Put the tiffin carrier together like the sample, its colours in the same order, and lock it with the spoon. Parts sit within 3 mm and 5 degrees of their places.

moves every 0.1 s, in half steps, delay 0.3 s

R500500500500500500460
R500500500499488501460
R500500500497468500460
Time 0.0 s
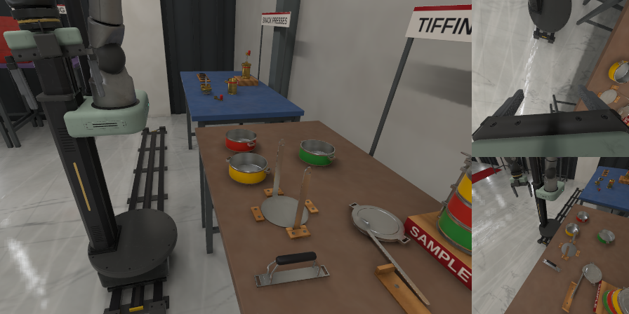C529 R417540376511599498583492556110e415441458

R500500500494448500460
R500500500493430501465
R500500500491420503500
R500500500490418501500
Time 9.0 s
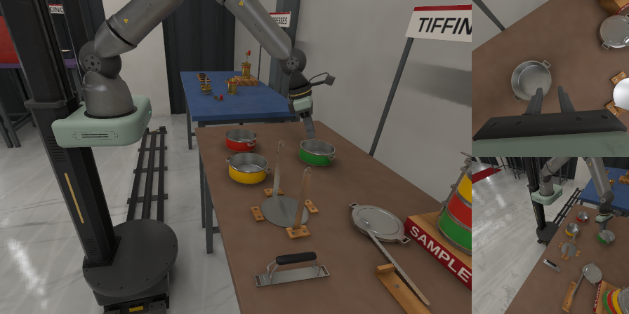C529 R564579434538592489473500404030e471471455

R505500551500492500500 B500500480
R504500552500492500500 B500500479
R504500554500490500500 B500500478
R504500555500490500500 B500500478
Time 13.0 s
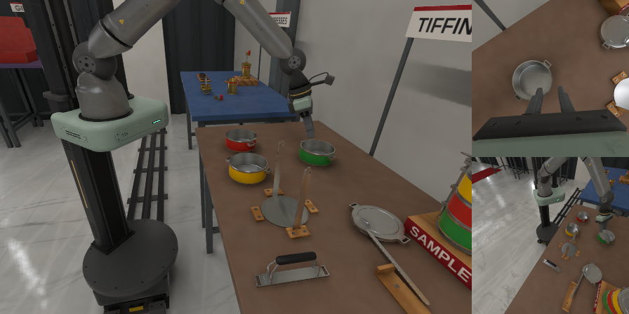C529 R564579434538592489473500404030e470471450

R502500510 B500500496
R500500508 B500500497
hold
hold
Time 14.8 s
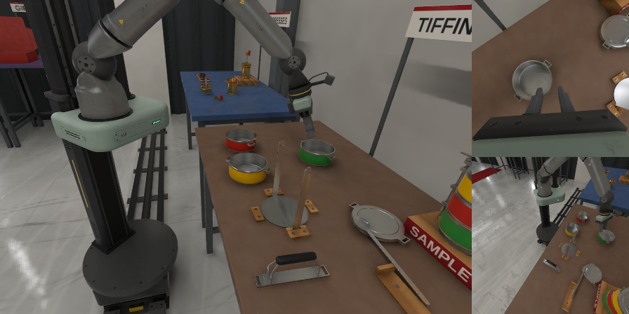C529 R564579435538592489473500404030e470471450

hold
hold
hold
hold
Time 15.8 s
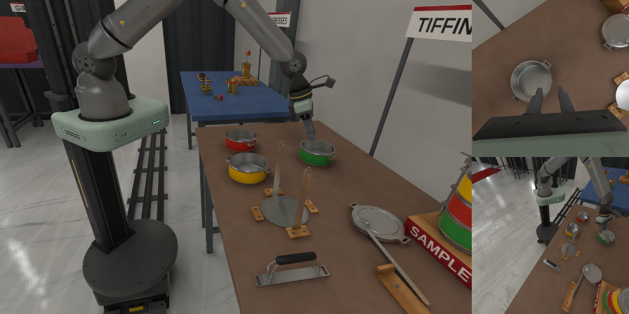C529 R565582434538592489473500404030e471473450

R521552492
R518542494
R512528497
R509518499
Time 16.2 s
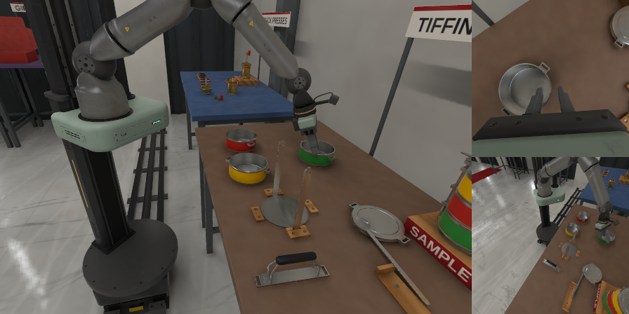C529 R570594432537592489472500404030e477482448

R503508498
hold
R500500500
R500500500500500500470
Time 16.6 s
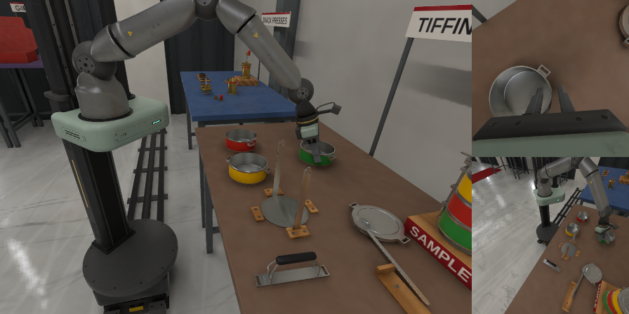C529 R573600431537592489472500404030e481488448

R500500500
hold
hold
hold
hold
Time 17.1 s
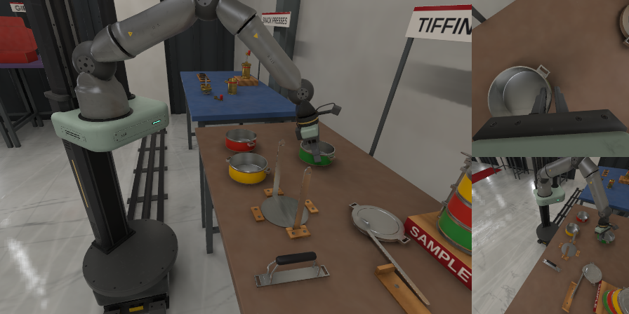C529 R573600431537592489472500404003e481489448

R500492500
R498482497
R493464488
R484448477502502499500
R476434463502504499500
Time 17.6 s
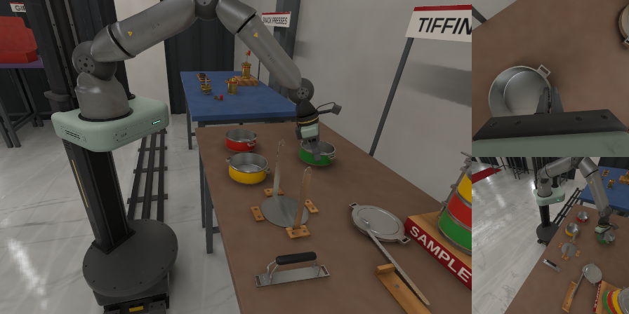C529 R572598431537592489472500404004e480487448

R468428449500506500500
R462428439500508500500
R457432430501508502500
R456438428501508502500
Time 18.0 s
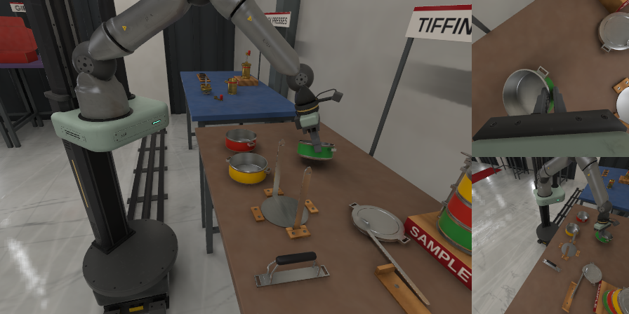C529 R568586425538592488470500405012e476480445

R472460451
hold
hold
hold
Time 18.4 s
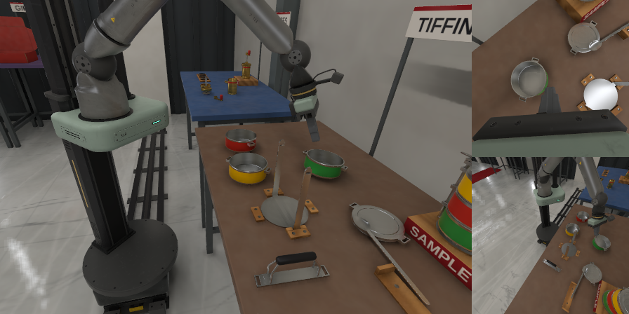C529 R559571409537592486464500407000e465467437

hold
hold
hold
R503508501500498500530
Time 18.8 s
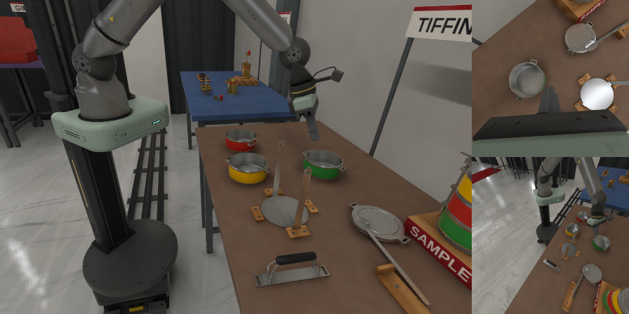C529 R559571409536592486464500407000e465467437

R508516502500494500500
R518530503500490500500
R524542505500486500500
R529554506500484500500
R531558505499484498500
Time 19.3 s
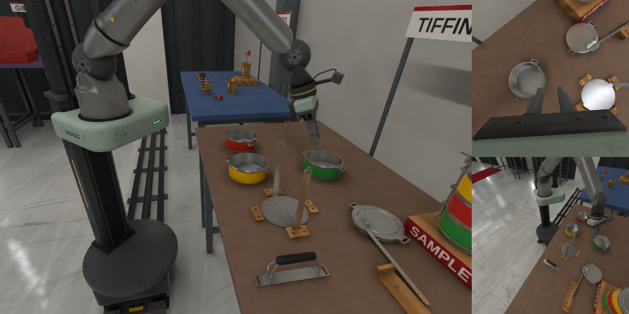C529 R560573410537592487466500406030e466468436

R533562504499486498500
R529560502500490500500
R525554499500494500500
R520546498
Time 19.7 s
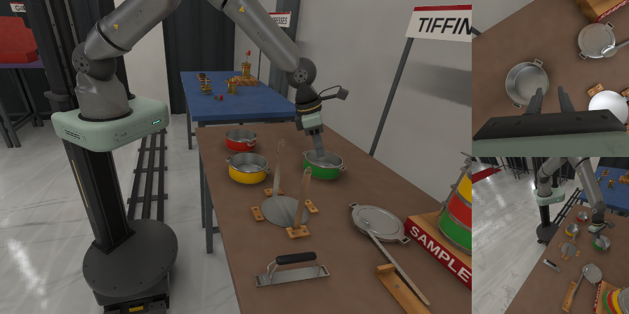C529 R566584411538592491477500403030e472477432

R513534499
R509520499
R505508497
hold
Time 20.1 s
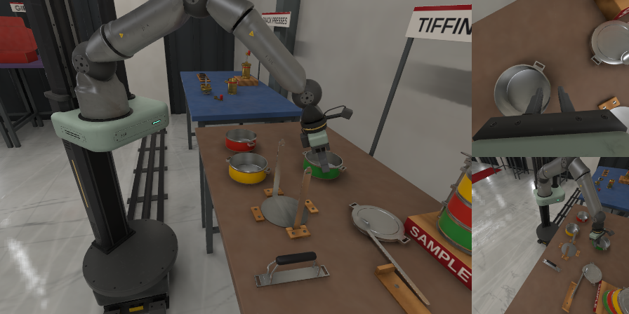C529 R572598411538592493483500402030e479490429

hold
R500500500500500500470
hold
hold
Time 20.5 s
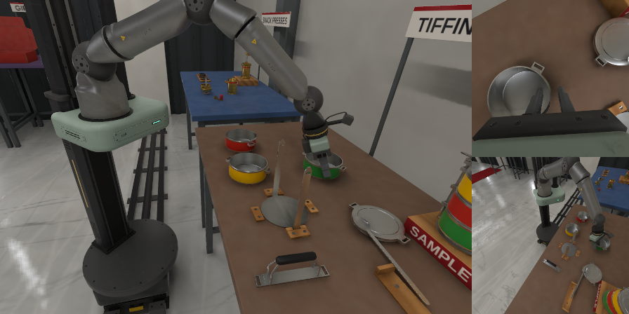C529 R573600410538592493482500402030e480491429

hold
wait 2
R500490500
R497480499
R491464492500502500500
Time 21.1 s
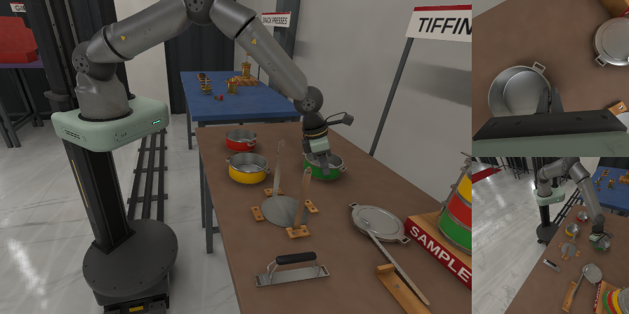C529 R573600410538592493482500402004e480491429

R482448480500506500500
R470430469502510499500
R460424458502514499500
R453422451500516500500
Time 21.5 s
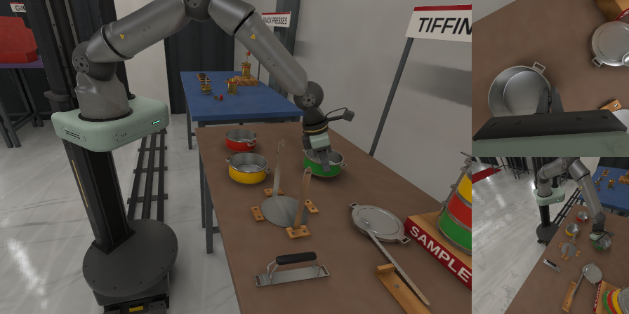C529 R572595410538592492482499402004e478488429

R449422448501518502500
R447422445501518502500
R446424443500518500500
R446426443500520500500
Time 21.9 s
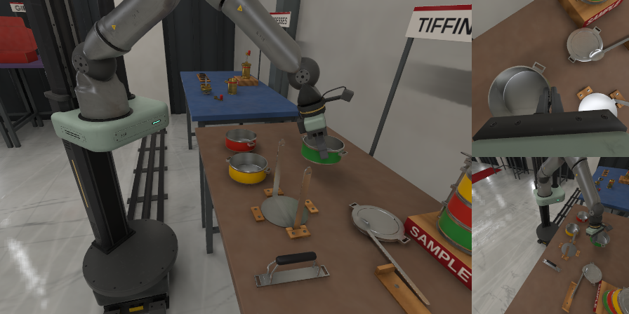C529 R564579401538592489472500404004e469474428

R446428443500520500500
R442440439501520502500
R437454435501520502500
R436472433500522500500
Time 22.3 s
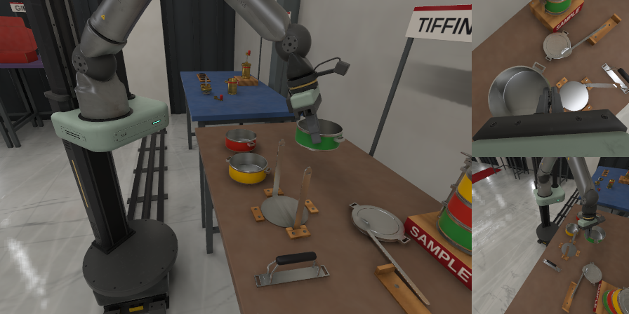C529 R552562388536592484459500409004e458463428

R435488431500524500500
R444500440500520500500
R454508453500516500500
R471506470500510500500
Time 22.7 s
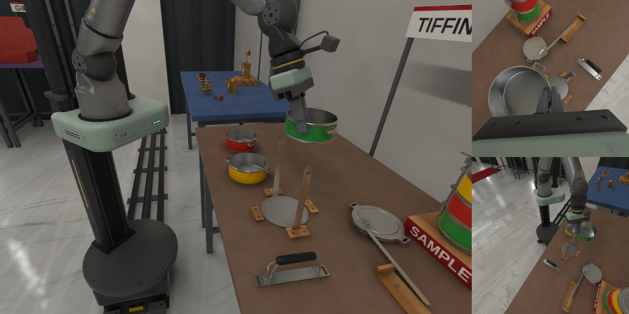C529 R538552374532592478444500417004e449456427

R486502483
R494500494500502500500
hold
hold
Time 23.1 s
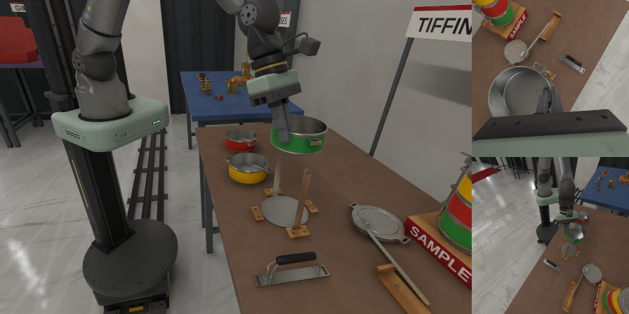C529 R528552364529592474435500424004e446454425

hold
R500504500
R502510499
R502520499
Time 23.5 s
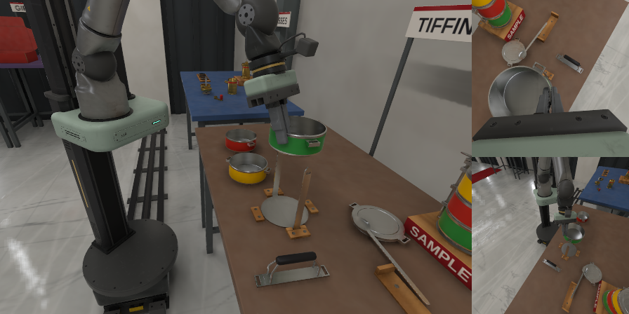C529 R527553363529592474434500425004e446454425

R503528501501500497500
R501538502
R500544500
R500542500
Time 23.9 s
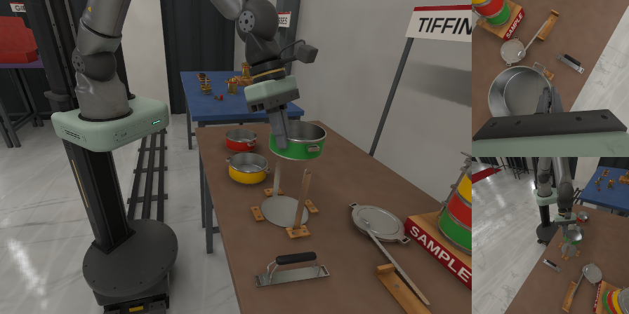C529 R527556363529592474434500425004e447455424

R500542500
R500548500
R500556500
R500566500
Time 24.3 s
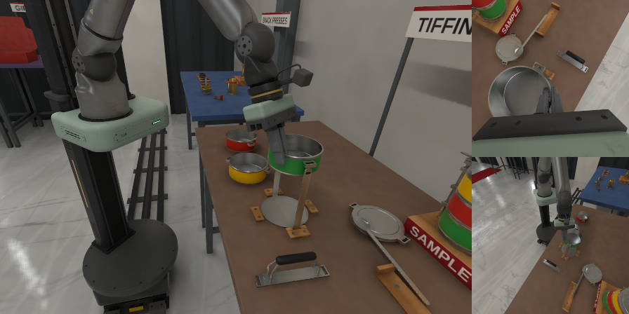C529 R527565363530592474434500425004e450458422

R500574500
R500576500
R500572500
R500562500
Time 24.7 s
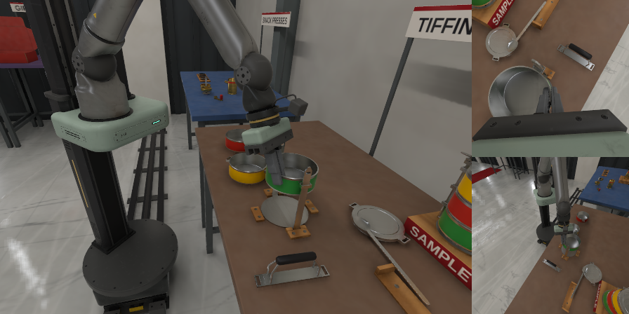C529 R527579363530592474434500425004e455463419

R501550502
R501534502
R500520500
R500510500
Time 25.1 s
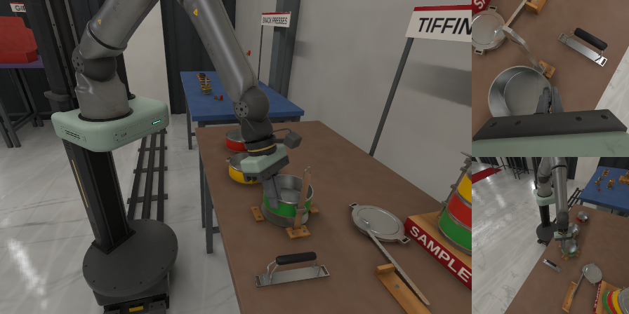C529 R527596363530592474434500425004e463473414

R500504500500498500519
hold
hold
hold
